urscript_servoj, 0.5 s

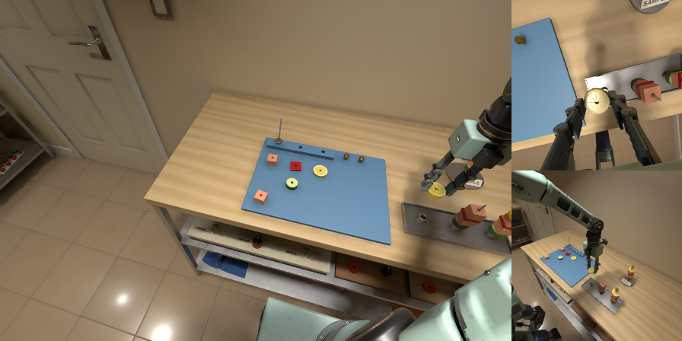R joints 47 28 30 103 -17 54 -11, 473 -190 148, 0 0 -100, 3 -100 0, 44. Torso joints 388. Base. Camera -7 156 659, 60 18 -78, 28 -96 0
servoj([0.8229, 0.4891, 0.5315, 1.7894, -0.2947, 0.9414, -0.1934])
rq_move(173)
set_torso([0.388])
set_base([0.000, 0.000, 0.0000])

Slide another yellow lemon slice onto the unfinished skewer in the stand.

servoj([0.9205, 0.5603, 0.4888, 1.5707, -0.2882, 1.0806, -0.3844])
rq_move(176)
